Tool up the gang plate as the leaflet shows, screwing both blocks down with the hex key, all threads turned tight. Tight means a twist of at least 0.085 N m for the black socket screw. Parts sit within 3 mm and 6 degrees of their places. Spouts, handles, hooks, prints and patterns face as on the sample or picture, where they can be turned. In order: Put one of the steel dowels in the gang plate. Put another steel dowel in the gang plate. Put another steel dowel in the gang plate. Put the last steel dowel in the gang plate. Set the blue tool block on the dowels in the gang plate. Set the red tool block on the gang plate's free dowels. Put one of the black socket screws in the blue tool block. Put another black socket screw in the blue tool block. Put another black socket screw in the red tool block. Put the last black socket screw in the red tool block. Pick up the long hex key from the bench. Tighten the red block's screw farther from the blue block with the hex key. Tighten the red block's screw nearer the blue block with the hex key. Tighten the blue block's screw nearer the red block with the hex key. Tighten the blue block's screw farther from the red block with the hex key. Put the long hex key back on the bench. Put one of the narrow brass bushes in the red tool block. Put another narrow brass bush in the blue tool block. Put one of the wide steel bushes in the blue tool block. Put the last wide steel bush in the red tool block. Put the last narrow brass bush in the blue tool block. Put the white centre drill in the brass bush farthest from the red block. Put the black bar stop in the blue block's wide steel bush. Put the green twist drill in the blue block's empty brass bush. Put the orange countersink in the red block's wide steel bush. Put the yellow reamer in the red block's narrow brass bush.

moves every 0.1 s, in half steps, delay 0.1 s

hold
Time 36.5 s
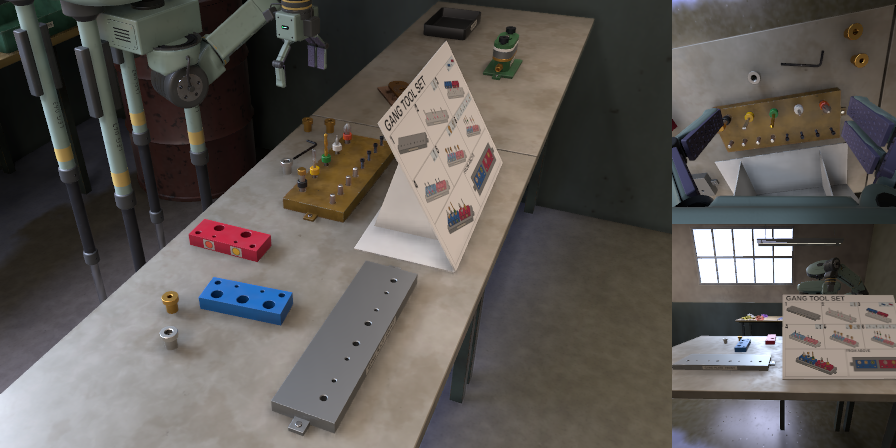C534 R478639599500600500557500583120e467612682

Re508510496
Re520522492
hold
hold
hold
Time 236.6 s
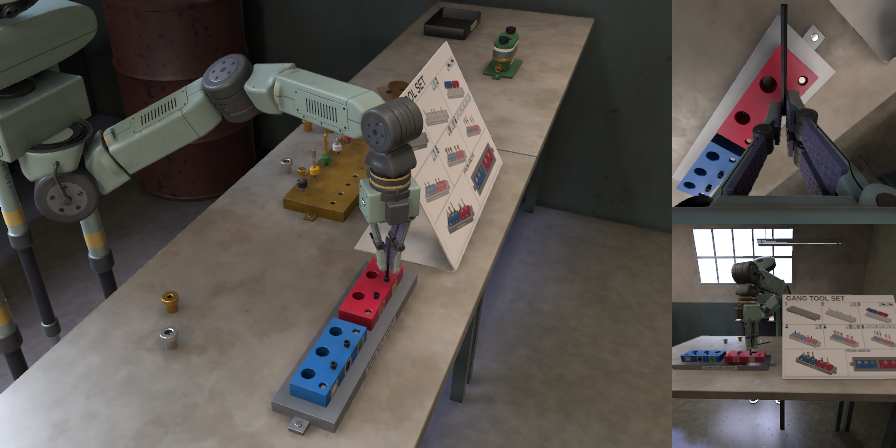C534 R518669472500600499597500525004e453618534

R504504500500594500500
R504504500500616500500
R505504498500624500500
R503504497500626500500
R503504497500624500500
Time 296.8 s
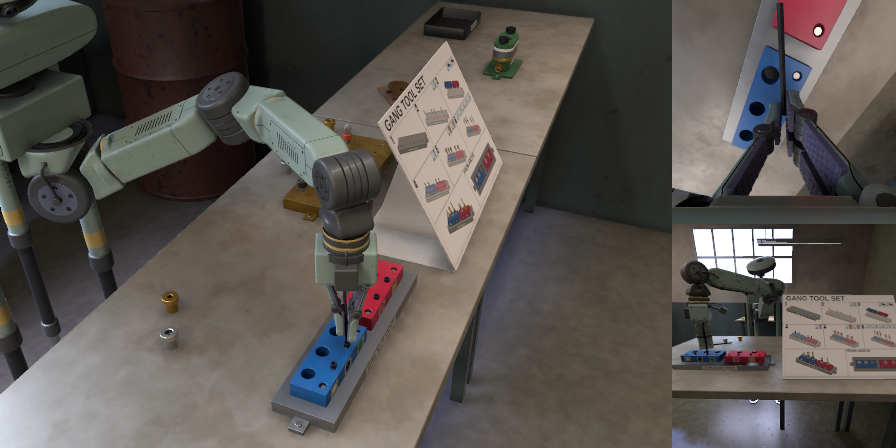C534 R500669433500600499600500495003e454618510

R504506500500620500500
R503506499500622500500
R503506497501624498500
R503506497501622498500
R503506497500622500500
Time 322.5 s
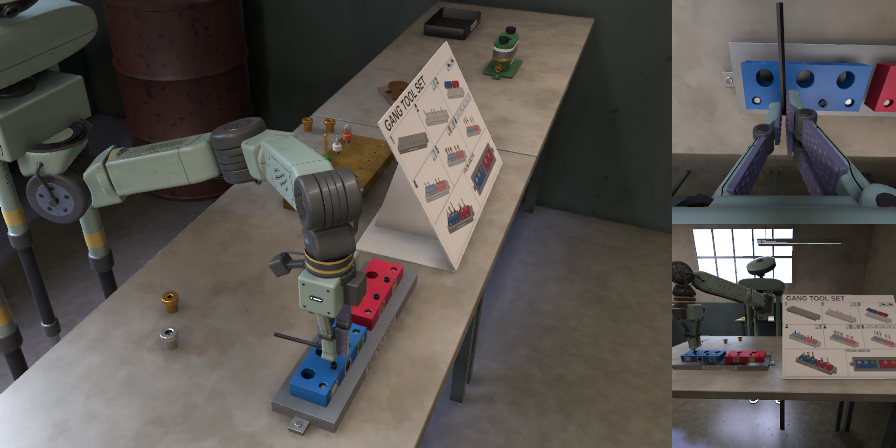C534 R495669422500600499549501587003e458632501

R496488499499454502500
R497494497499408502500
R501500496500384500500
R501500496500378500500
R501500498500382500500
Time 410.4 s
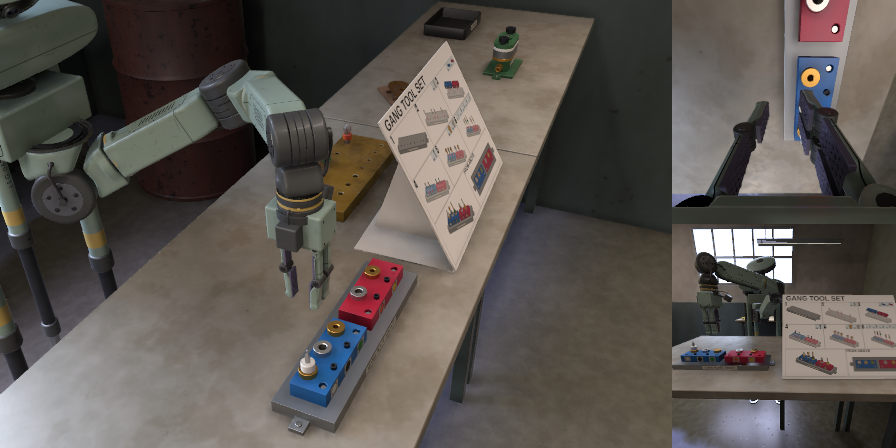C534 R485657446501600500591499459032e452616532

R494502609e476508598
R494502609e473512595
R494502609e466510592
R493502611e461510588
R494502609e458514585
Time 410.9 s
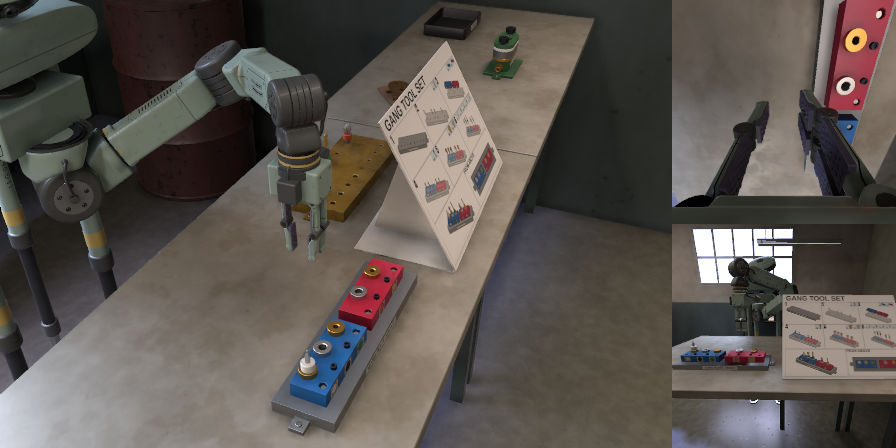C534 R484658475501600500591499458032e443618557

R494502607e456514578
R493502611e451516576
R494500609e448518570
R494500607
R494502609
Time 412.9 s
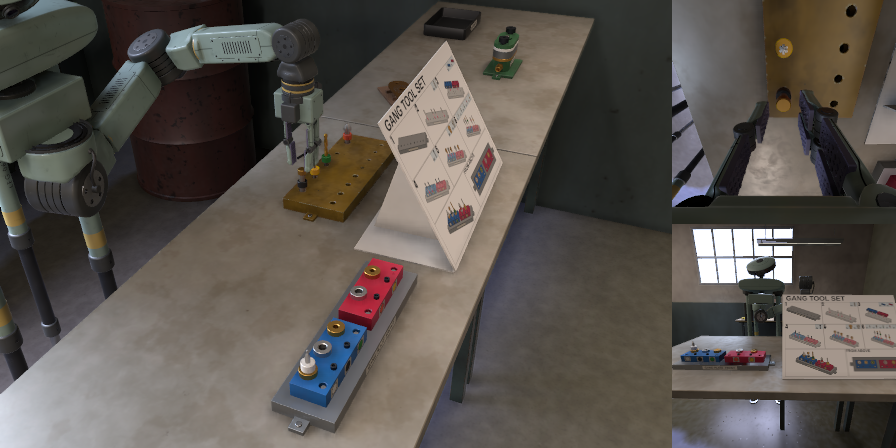C534 R479668555500600500591500458032e402628597

R500552500
R498544499
R500532500
R500514500
hold
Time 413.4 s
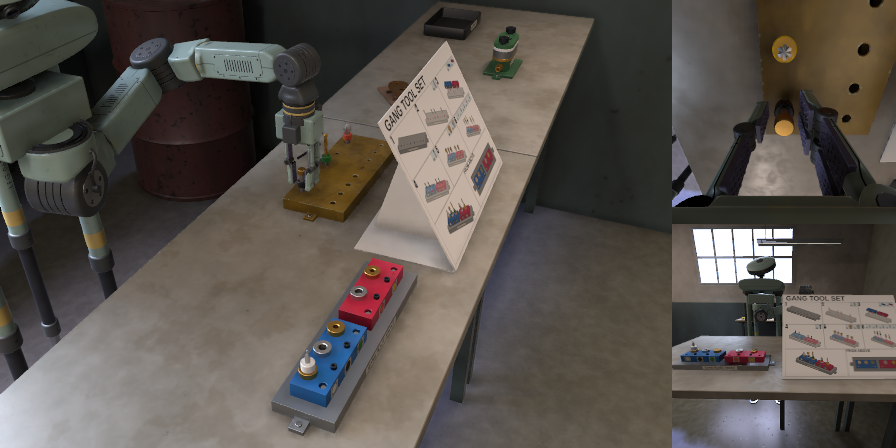C534 R479677555500600500591500458032e401632598

hold
R500500500500498500468
hold
R500500500500500500500
hold
hold
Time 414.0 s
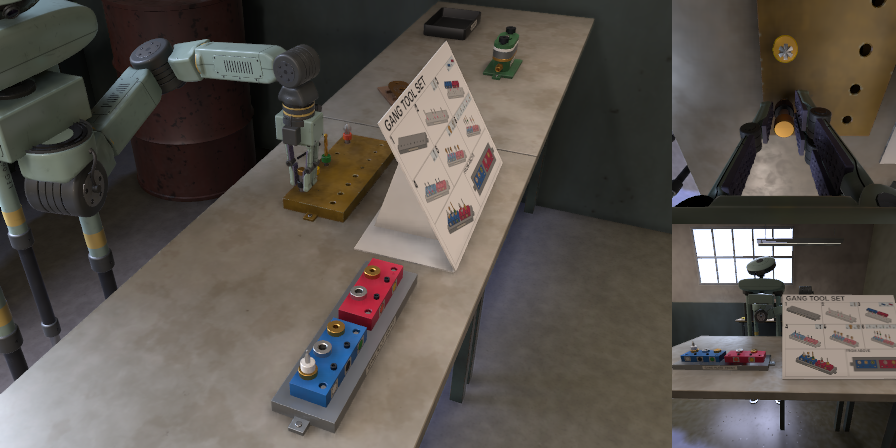C534 R479678555500600500591500459019e401632598

hold
hold
hold
hold
hold
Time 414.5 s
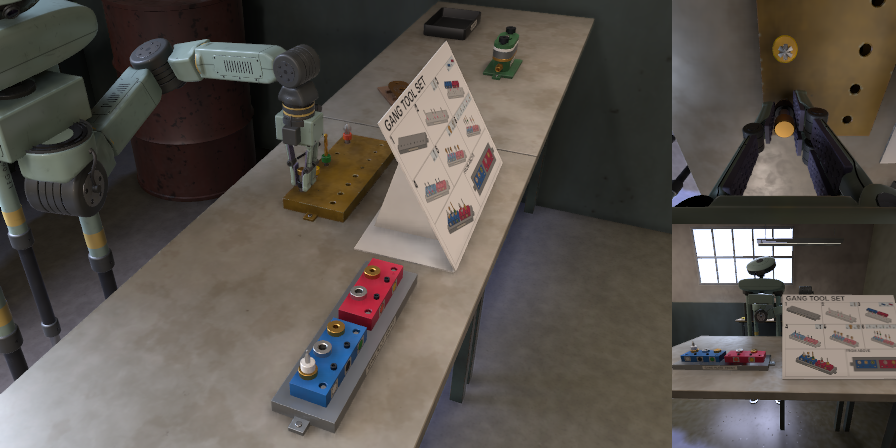C534 R479678555500600500591500459018e401632598

R500484500
R501466498
R502454490
R503454474
R506460438
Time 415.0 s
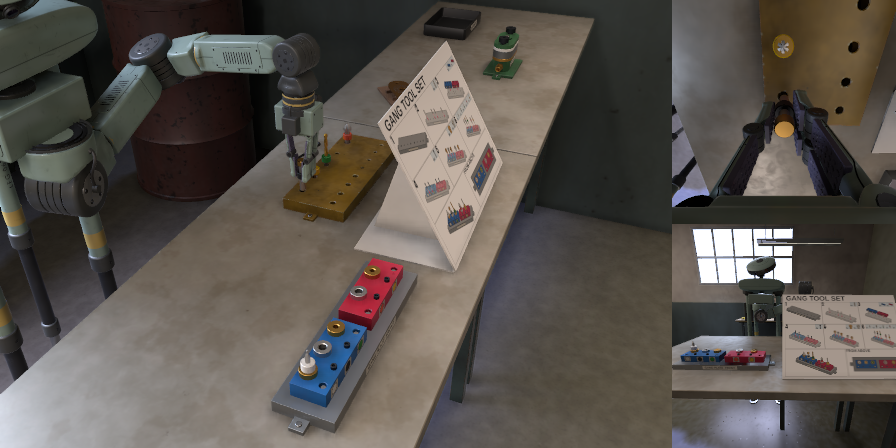C534 R479671554500600500591500459018e402629597

R510470410
R512478393
R511486391
R511488389
R511490389
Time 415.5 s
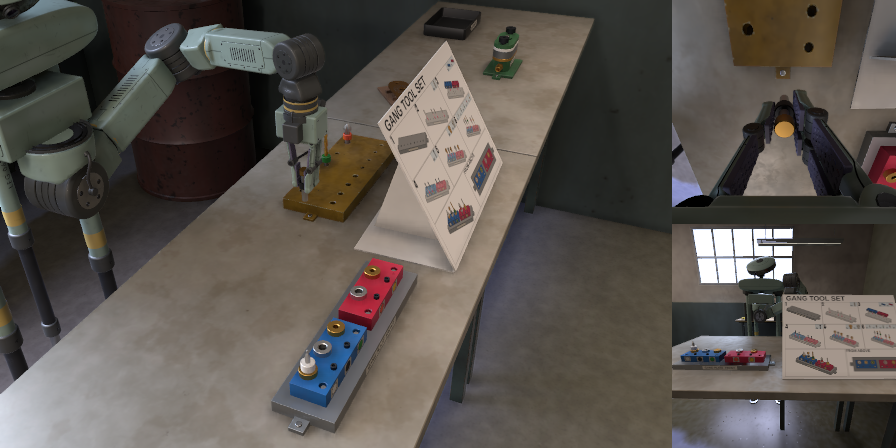C534 R482664529500600501591500459018e414621588

R512490387e565484445
R512492387e567492441
R511492389e574512440
R511492389e572512433
R511492389e561498427
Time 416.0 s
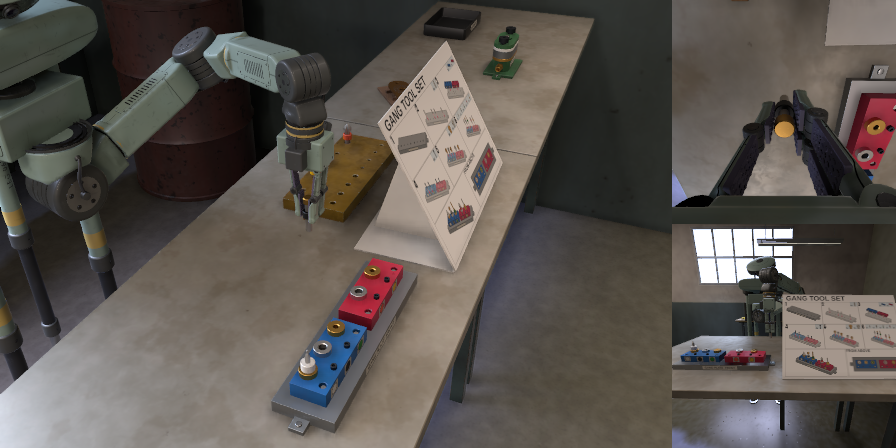C534 R485662499500600500591500459018e432618573

R512490387
R511490389
R512490387
R511492389
R511492391
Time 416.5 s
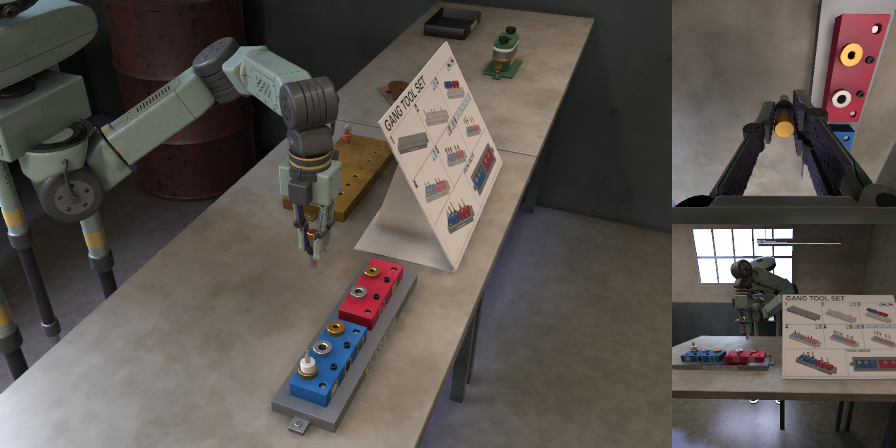C534 R488659469499600501591501459018e446616550

R511492391
R511494389
R513498392
R512506393
R510520416
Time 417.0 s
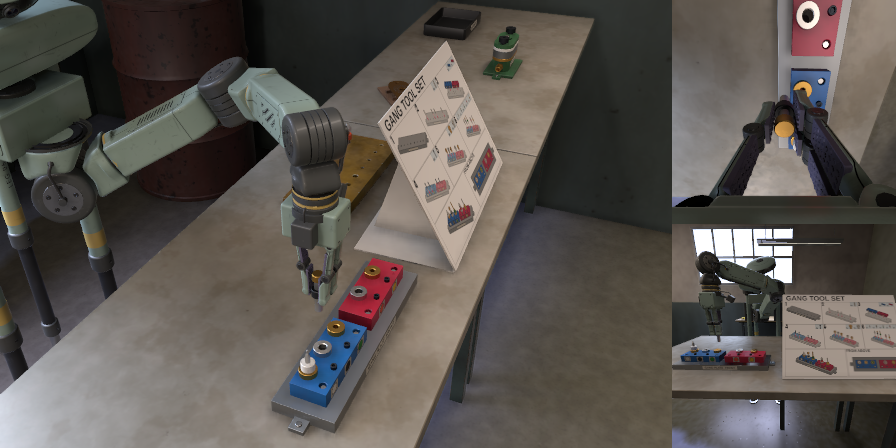C534 R490658440499600501591501459018e453615523

R508532445
R505524476
R502508494
hold
hold
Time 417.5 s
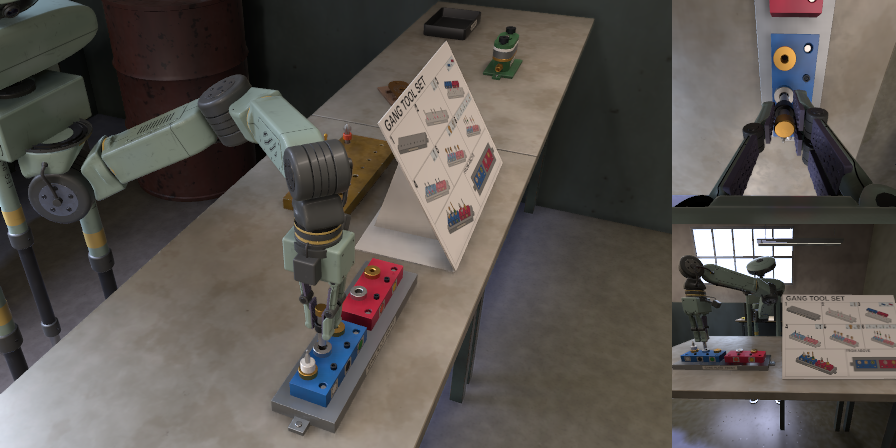C534 R491663430500600500591500459018e454618511

R502504501
R502506501
R499508502
R499508502
R500508500
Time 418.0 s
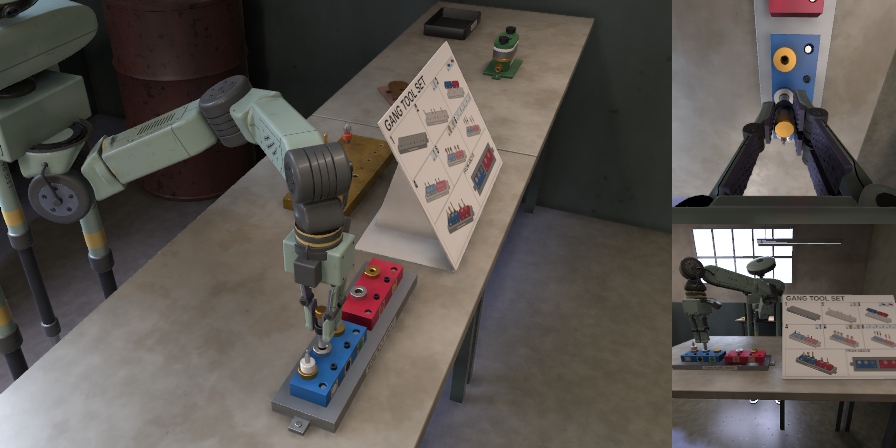C534 R491664430500600500591500459018e455619511

R500508500
hold
R502502501
hold
hold
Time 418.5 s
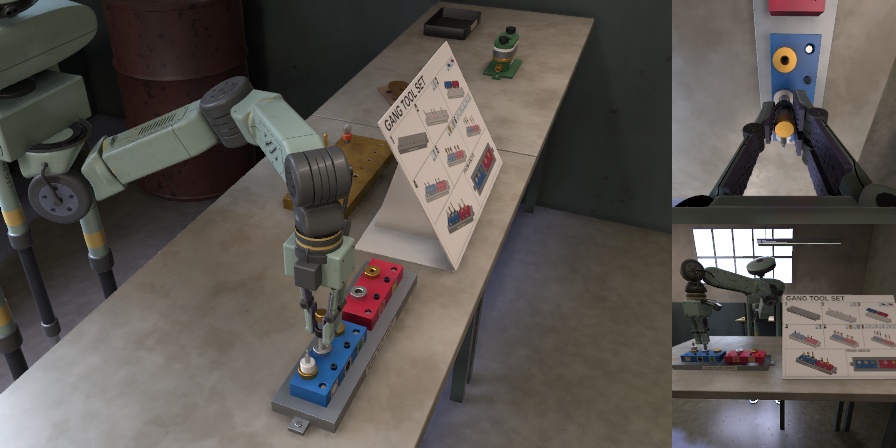C534 R491666430500600500591500459018e455619511

R500510500
R500520500
R500526500
R500526500
R500526500e507518505
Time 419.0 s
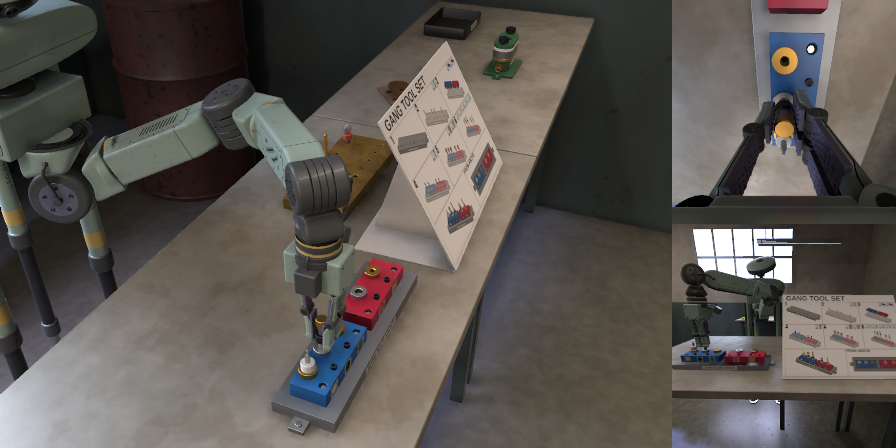C534 R491669430500600500591500459018e455621512

R500524500
R500522500
R500518500
R500520500
hold
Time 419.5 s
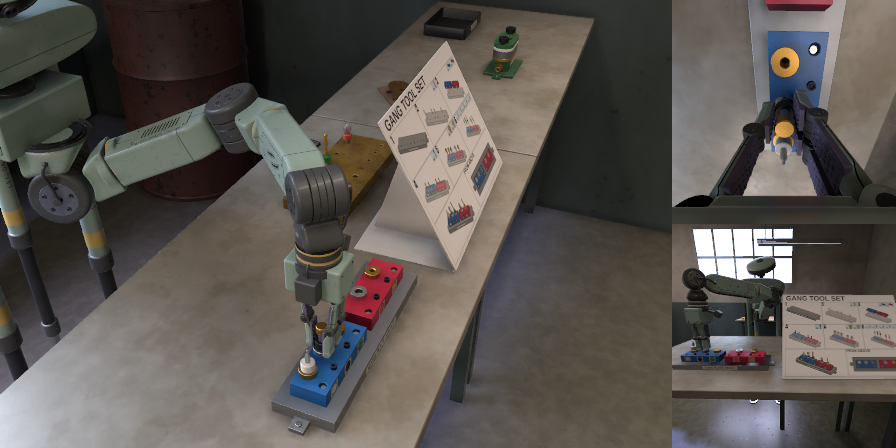C534 R491672430500600500591500459018e456623513

hold
R502508501
R502500501500502500513
R502498501
R500498500500500500500
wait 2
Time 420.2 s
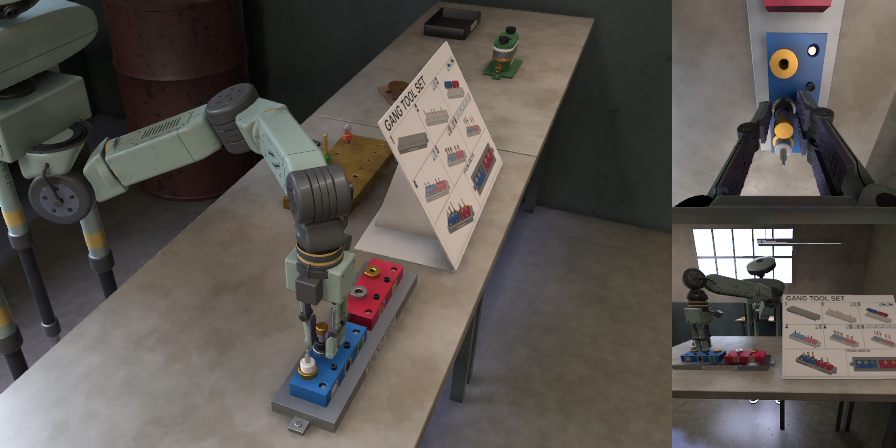C534 R492672430500600500591500459032e456623513

hold
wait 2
R500482500
R500466500
R500456500
R499458502
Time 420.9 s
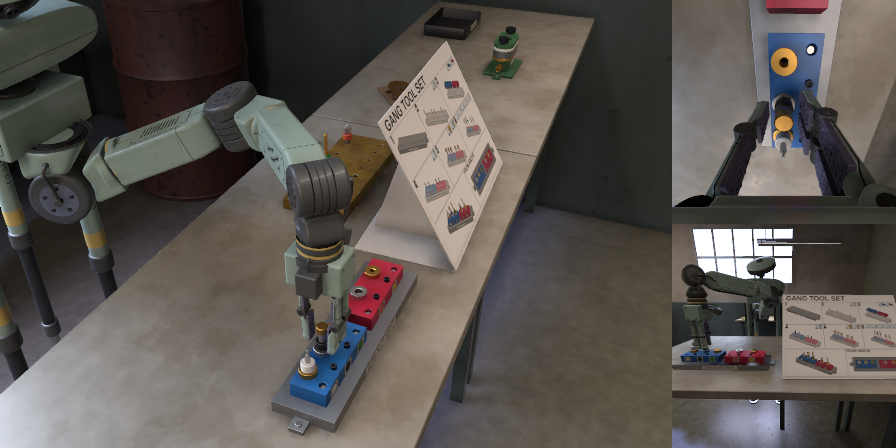C534 R492668430500600500591500459032e456621512

R498458510
R499456525500500500503
R497464559500500500503
R493474589500500500503
R491484610
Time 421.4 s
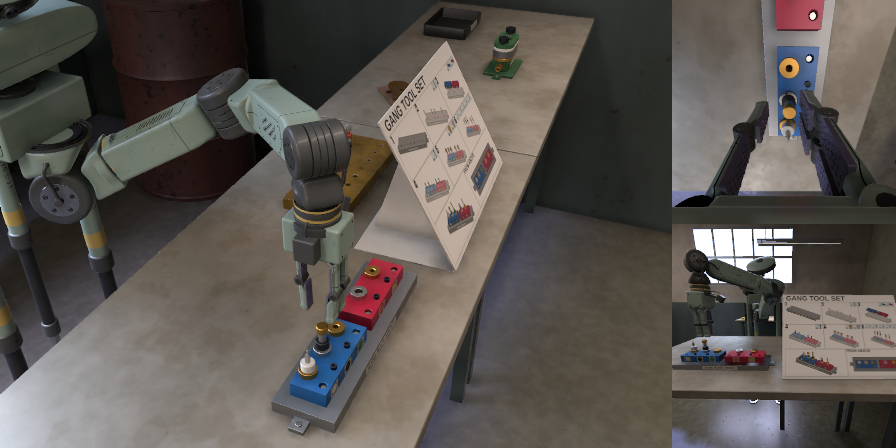C534 R491657436500600500591500458035e453616516

R489490615
R490496614
R492498614
R492498614e470508593
R492498614
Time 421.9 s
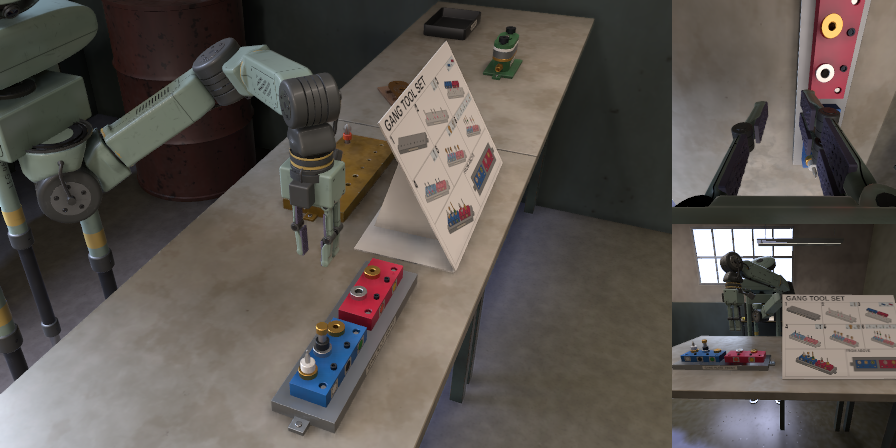C534 R489655466501600499591499459035e447613544

R494498613
R495498616
R499498613
R500498615
R501498613
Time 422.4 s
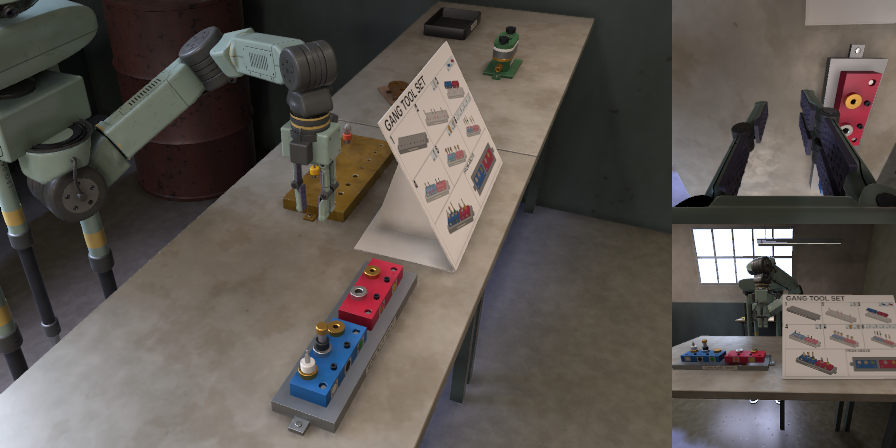C534 R488654499501600499591499459035e433616571

R501498613
R502498614e455520552
R504498615e457522548
R504498615e459518542
R505496613e459514536
